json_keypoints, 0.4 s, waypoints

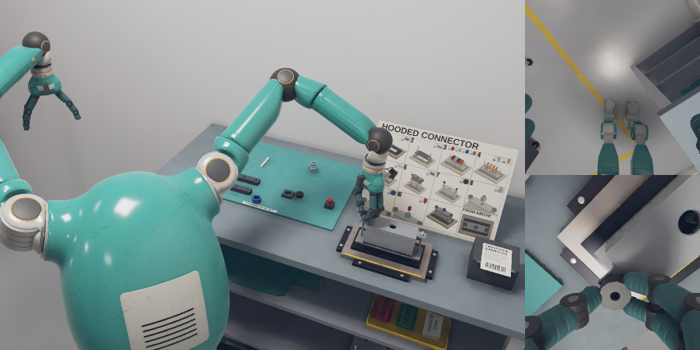R -73 -638 123, 0 1 -100, -100 1 0, 16, tips 0 -17 145, 12 17 146, -12 16 146. L 552 98 274, 0 0 -100, 0 -100 0, 126, tips 0 75 145, 12 -74 147, -12 -74 147. Base. Camera -999 208 1031, 73 -40 -55, -46 -89 4
{"right": {"points": [-73.8, -640.1, 242.7, -55.4, -638.6, 122.8, -91.3, -638.3, 122.7], "thumb": [0.0, -16.7, 145.0], "index": [11.5, 16.9, 146.0], "middle": [-11.5, 15.7, 146.2]}, "left": {"points": [552.1, 98.3, 393.5, 552.2, 25.2, 273.5, 552.4, 171.3, 273.5], "thumb": [0.0, 75.1, 145.4], "index": [11.5, -74.1, 146.5], "middle": [-11.5, -74.1, 146.5]}, "base": [0.0, 0.0, 0.000]}

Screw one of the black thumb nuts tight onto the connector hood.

{"right": {"points": [-74.2, -641.6, 243.2, -67.4, -648.1, 123.1, -80.8, -631.8, 123.3], "thumb": [0.0, 7.0, 132.8], "index": [11.5, -1.9, 138.3], "middle": [-11.5, -3.2, 138.6]}, "left": {"points": [552.3, 97.7, 393.7, 552.2, 24.6, 273.7, 552.4, 170.7, 273.7]}, "base": [-0.9, -0.4, -0.001]}
